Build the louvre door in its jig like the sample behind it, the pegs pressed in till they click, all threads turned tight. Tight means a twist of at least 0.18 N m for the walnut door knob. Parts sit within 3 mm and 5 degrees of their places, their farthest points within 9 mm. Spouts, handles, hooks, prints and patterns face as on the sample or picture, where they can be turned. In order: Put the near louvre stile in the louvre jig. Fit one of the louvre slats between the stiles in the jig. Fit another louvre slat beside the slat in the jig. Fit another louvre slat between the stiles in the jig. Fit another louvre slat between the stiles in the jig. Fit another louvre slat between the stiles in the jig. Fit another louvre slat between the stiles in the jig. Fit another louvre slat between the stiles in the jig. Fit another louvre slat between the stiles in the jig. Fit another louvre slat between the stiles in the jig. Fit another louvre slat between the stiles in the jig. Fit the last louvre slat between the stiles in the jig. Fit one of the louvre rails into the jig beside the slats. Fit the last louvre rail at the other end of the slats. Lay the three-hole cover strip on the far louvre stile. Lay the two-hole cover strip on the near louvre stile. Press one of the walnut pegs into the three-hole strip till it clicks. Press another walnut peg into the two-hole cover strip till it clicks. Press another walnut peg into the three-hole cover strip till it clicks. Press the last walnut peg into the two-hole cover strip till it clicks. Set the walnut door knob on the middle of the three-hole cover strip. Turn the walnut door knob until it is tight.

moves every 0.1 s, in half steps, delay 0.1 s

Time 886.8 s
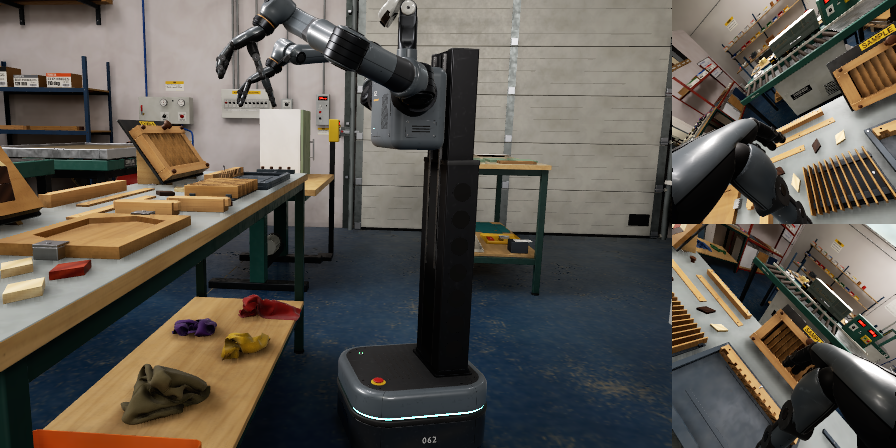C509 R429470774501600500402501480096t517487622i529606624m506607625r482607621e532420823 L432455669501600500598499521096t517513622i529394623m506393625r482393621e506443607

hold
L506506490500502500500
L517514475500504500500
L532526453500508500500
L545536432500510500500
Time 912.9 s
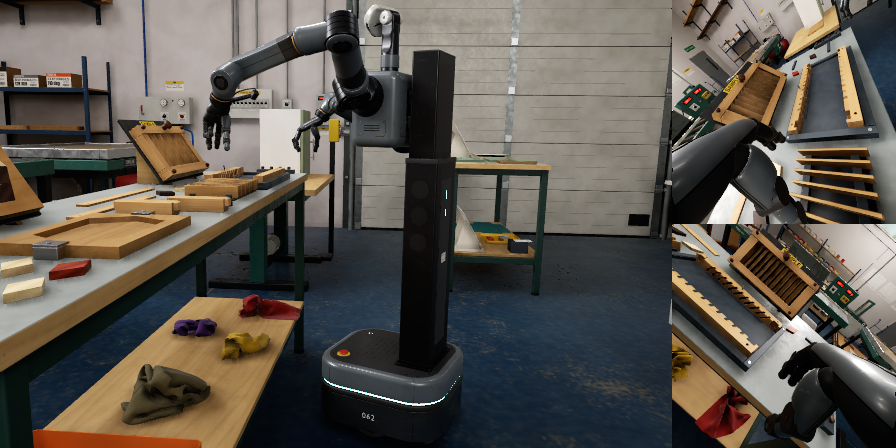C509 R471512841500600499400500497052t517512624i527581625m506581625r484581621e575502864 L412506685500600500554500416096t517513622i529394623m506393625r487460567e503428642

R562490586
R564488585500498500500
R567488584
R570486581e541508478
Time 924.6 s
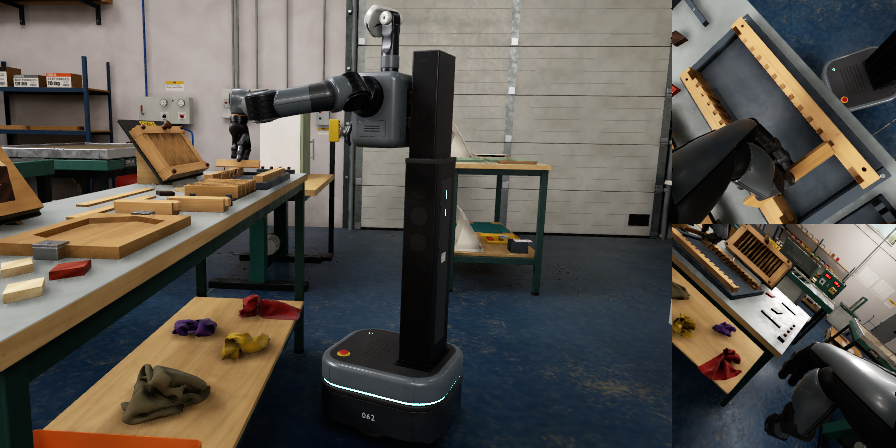C509 R523506898500600500400500496052t517512624i527581625m506581625r484581621e605502851 L417520746494571429495429430000t516462623i524446625m506445625r486457556e445476680

L507518505503498497500
L507518505503498497500
L505514504
L502512501
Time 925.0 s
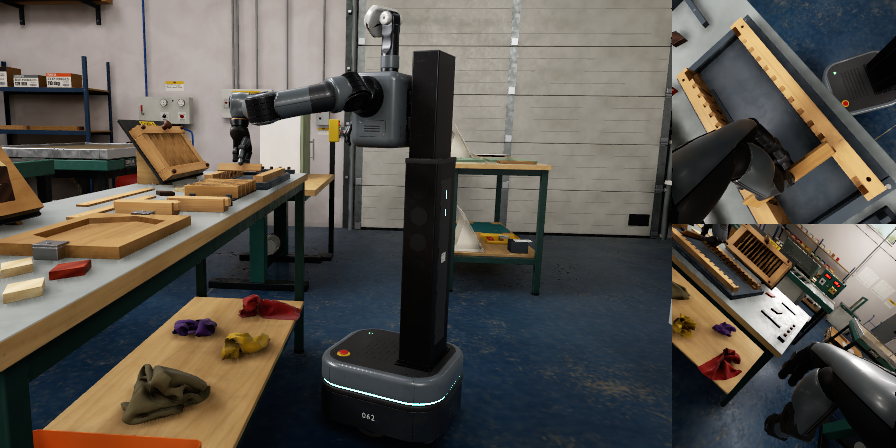C509 R523506898500600500400500496052t517512624i527581625m506581625r484581621e605502851 L418524747497572431494431428000t516462623i524446625m506445625r486457556e446477680

L500512496
L499512491
L499516482t505475489
L497522475
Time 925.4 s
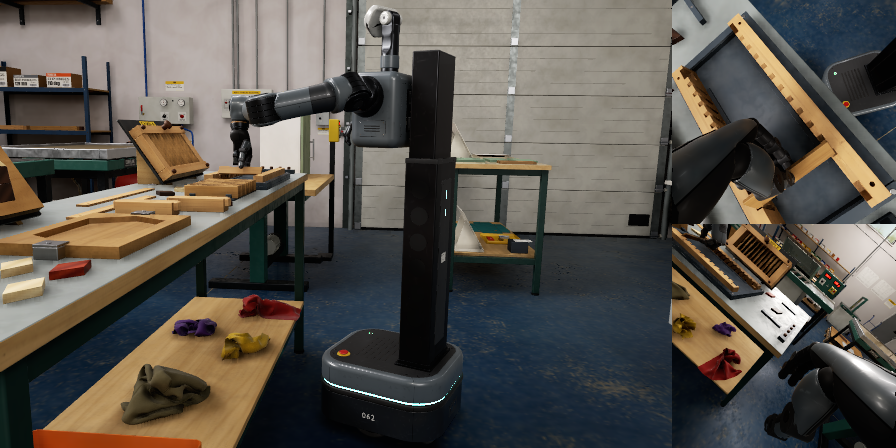C509 R523506898500600500400500496052t517512624i527581625m506581625r484581621e605502851 L419526746497573431494431428000t516462623i524446625m506445625r486457556e446478679

L498524473
L500524474
L500514485
hold
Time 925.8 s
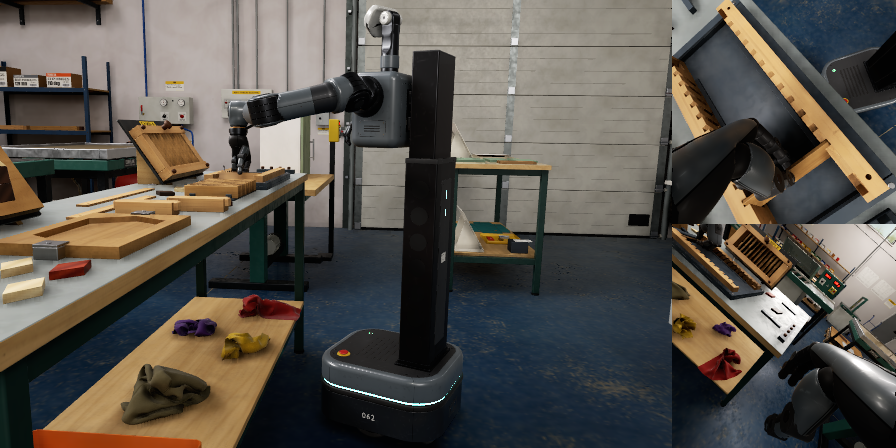C509 R523506898500600500400500496052t517512624i527581625m506581625r484581621e605502851 L418531741497573431494431428000t517462623i524446625m506445625r486457556e448479674

hold
Lt502487496i499508497m500506497
Lt500499500i500501500m500501500
L500498500t500501500i500499500m500499500
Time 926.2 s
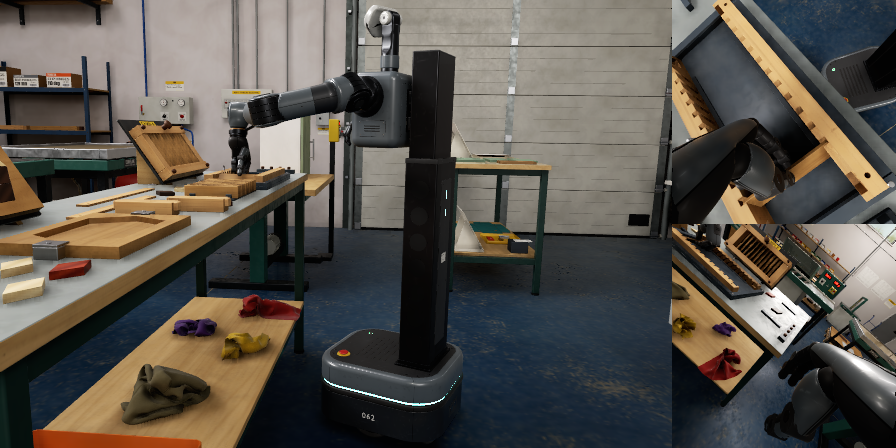C509 R523506898500600500400500496052t517512624i527581625m506581625r484581621e605502851 L418532740497573431494431428001t517463623i524445625m506445625r486457556e449479674

L499494502t500501500i500498500m500498500
L500482511t500501499i500498499m500498499
L501466518t500502499i500498499m500497499
L502450510502500501500t500505500i501493499m500495499r500502504
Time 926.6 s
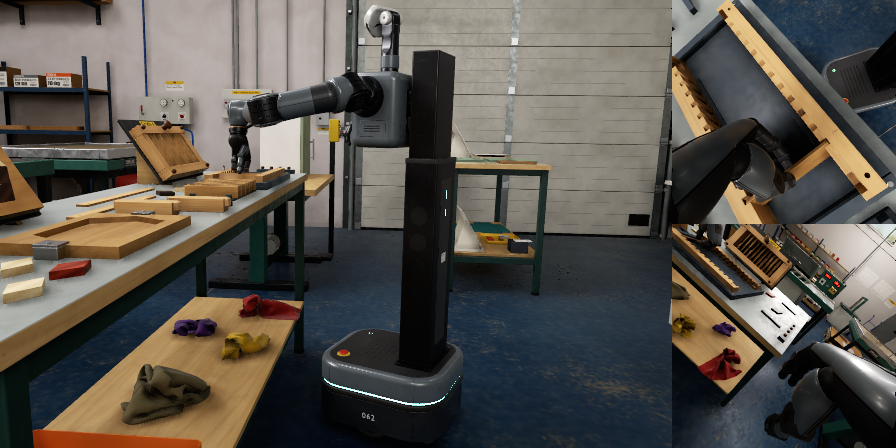C509 R523506898500600500400500496052t517512624i527581625m506581625r484581621e605502851 L418529742497573431494431428006t516464623i524442625m506442625r486457556e448479675

L503444493504500500500t500504500i501494500m500495500r500503506
L502458460513500499500i500496500m500497500r500502507
L502480427524500499500r500501506
L503496404531500498500i500501500r500500505
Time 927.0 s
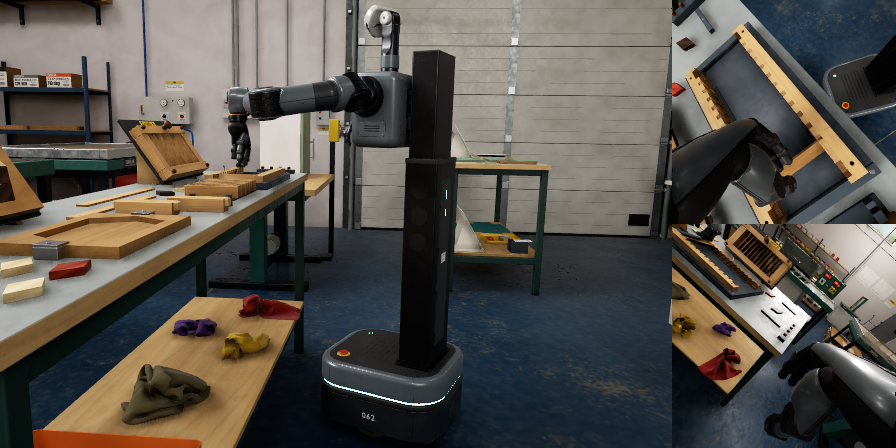C509 R523506898500600500400500496052t517512624i527581625m506581625r484581621e605502851 L418520738497578437494437423015t516468623i525437625m506438624r487460563e449474671

L503502393534500497500
L503506393534500497500
L506506401534500497500
L504504413531500498500
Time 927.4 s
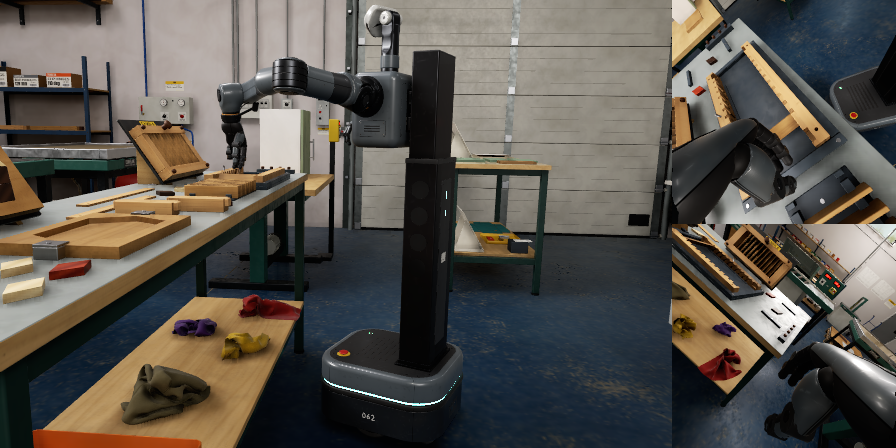C509 R523506897500600500400500496052t517512624i527581625m506581625r484581621e605502851 L419521715498591459493459409014t516468623i525438625m506438624r487460566e469456648

L501504420526498500500e557366524
L497514438520498499500e532432517
L499528456515498500500e511482505
L501540477
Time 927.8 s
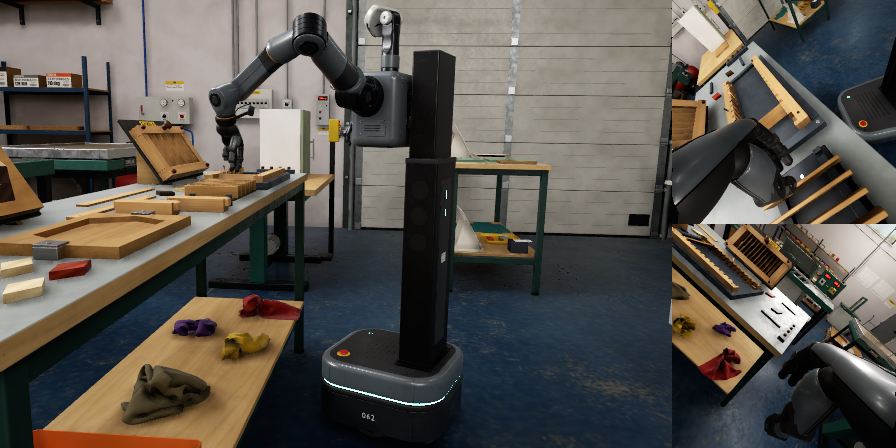C509 R523506898500600500400500496052t517512624i527581625m506581625r484581621e605502851 L420524701499597476493476403014t516468623i525438625m506438624r487460567e482429650

L499538491
L500534500
L501524503
L502514501
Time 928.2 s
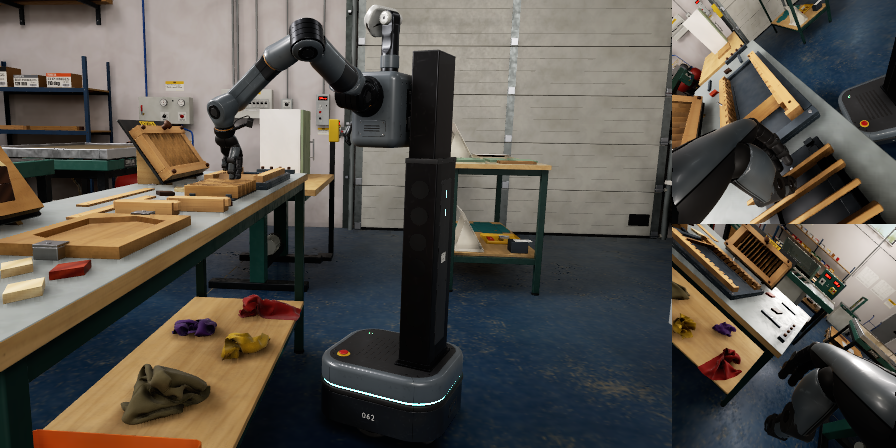C509 R523506898500600500400500496052t517512624i527581625m506581625r484581621e605502851 L420531699499597478493478403014t516468623i525438625m506438624r487460567e480432648

hold
hold
hold
Lt500497500i500505500m500504500
hold
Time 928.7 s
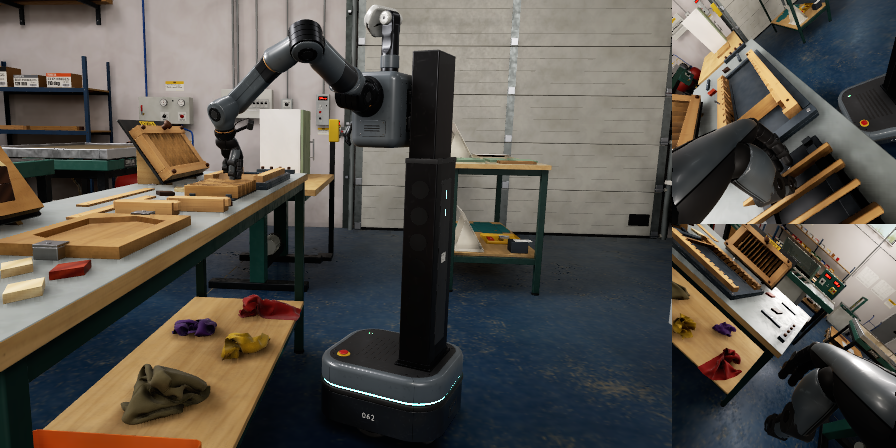C509 R523506898500600500400500496052t517512624i527581625m506581625r484581621e605502851 L420533699499597477494477403014t516468623i525438625m506438624r487460567e480433648

Lt500496501i499505500
Lt500497501i499506500m500504501
Lt500496500i499505500m500504500
Lt500494500i499505500m500505500
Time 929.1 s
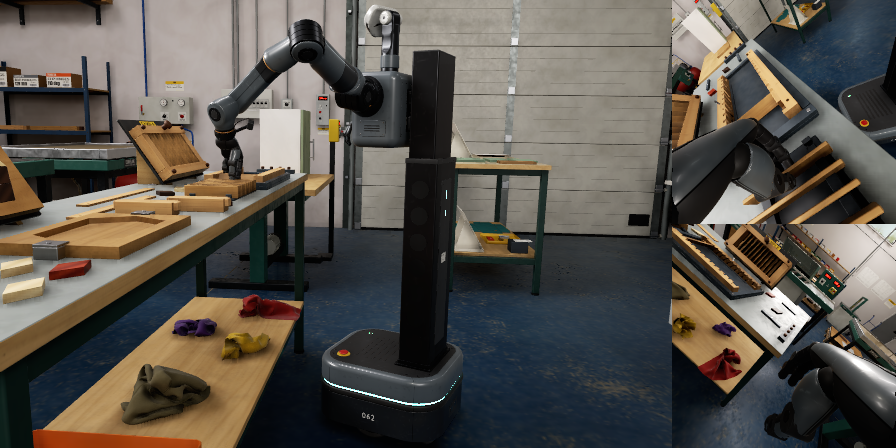C509 R523506898500600500400500496052t517512624i527581625m506581625r484581621e605502851 L420533699499597477494477403005t516465624i524444625m506443625r487460567e480433648

Lt500498499i500502499
Lt501489496i500506497m500504498r500500499
Lt503480492i499511495m500508495r500500497
Lt504472488i499515494m500511494
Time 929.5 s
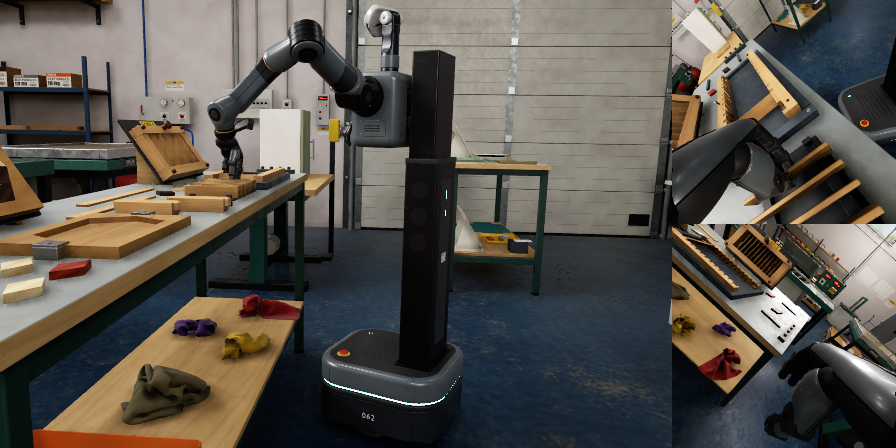C509 R523506898500600500400500496052t517512624i527581625m506581625r484581621e605502851 L420532699499597477494477403002t516464624i524446625m506445625r487460566e480433648

L500496500m500511494r500500497
L500484500r500500497
L498468499t504475489
L500452500r500500497
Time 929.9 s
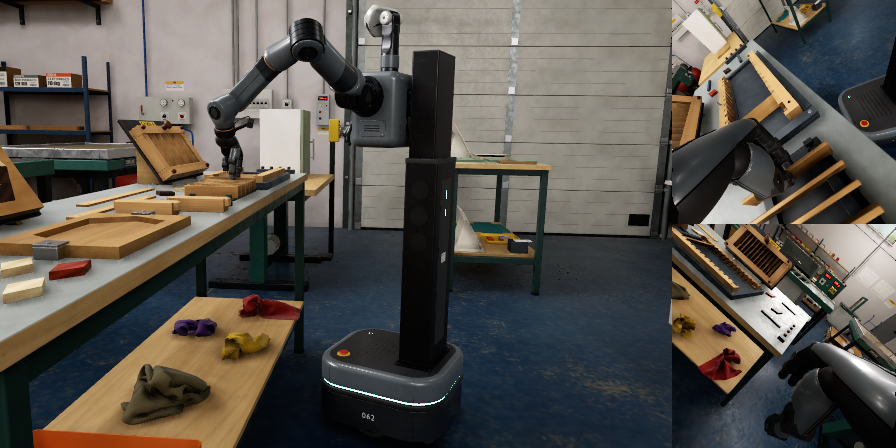C509 R523506898500600500400500496052t517512624i527581625m506581625r484581621e605502851 L420530699499597478494478403000t516462623i524446625m506445624r487460562e480432648

L501446507
L501450524494500500500i499516493r500500497
L500464548487502501500
L501484570480502501500
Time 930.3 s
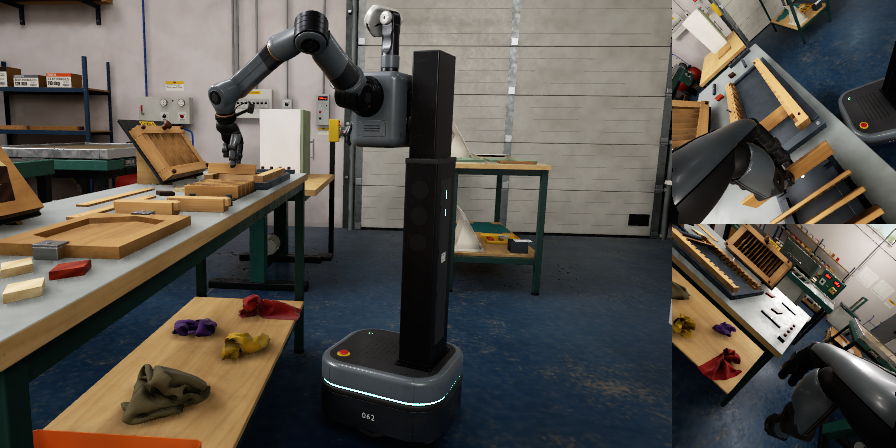C509 R523506898500600500400500496052t517512624i527581625m506581625r484581621e605502851 L420520703498597474494474404000t516462623i524445625m506445624r487460559e483427650

L499496580478500500500t504476490r500499498
L496500587476498501500e424670490
L493500595475498503500
L497500607472500504500r500498499
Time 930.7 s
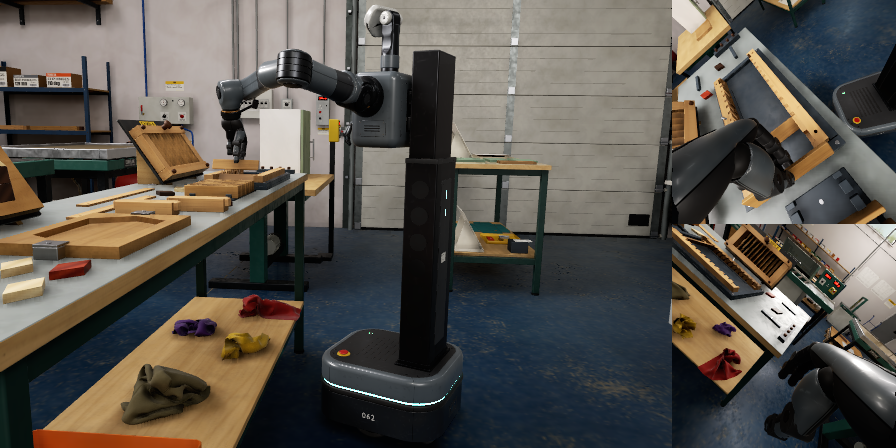C509 R523506897500600500400500496052t517512624i527581625m506581625r484581621e605502851 L420518720499591459493459409000t516462623i524446625m506445624r487459557e471452646

L500502610471500503500
L500502604471500503500
L500504593473500502500
L502512574480502502500
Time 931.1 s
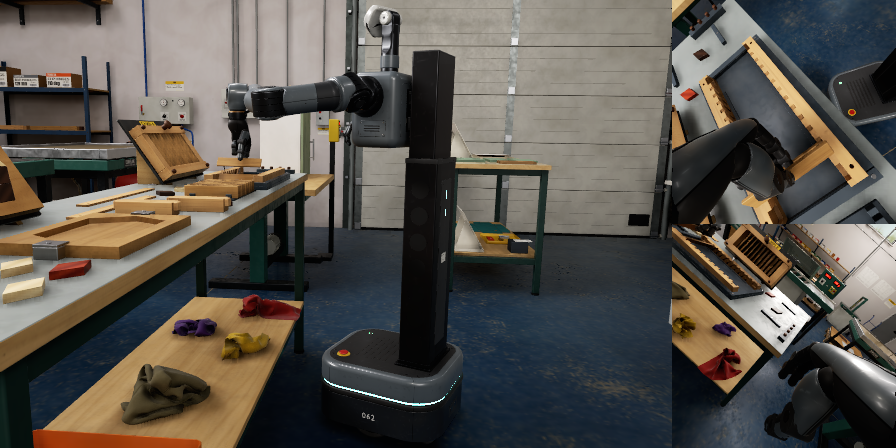C509 R523506898500600500400500496052t517512624i527581625m506581625r484581621e605502851 L419518739498581442495442419000t516462623i524446625m506445624r486457556e452474667

L502520557486502503500
L503522536491500501500e484504545
L502518522494500500500e490494524
L500510511
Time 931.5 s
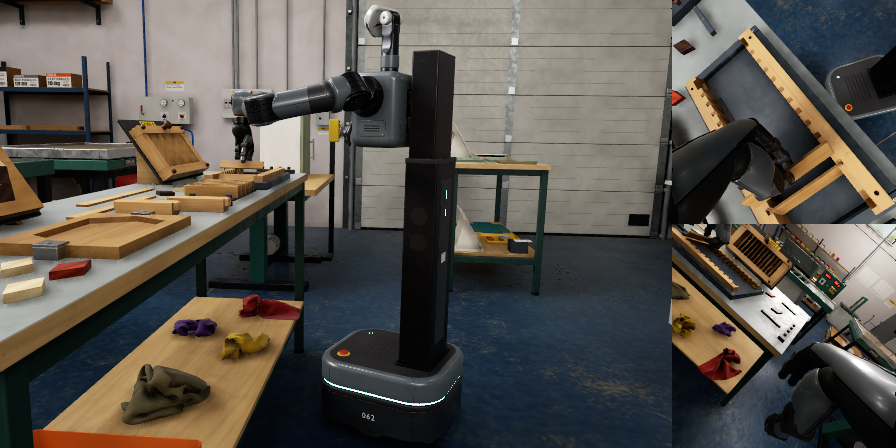C509 R523506898500600500400500496052t517512624i527581625m506581625r484581621e605502851 L419522753497573432495431427000t516462623i524446625m506445624r486457556e444478683

hold
hold
hold
hold
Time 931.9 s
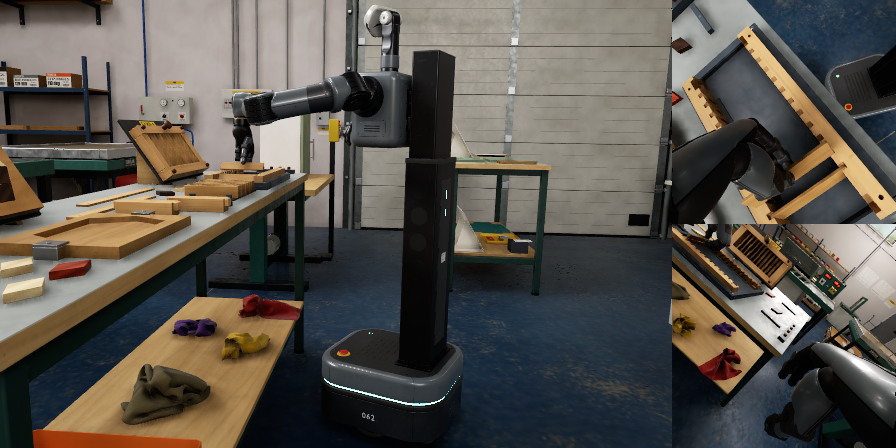C509 R523506898500600500400500496052t517512624i527581625m506581625r484581621e605502851 L419523753497572431495431428000t516462623i524446625m506445624r486457556e444477685

L500506500
L500512500498500499500
L501514503
L501512503
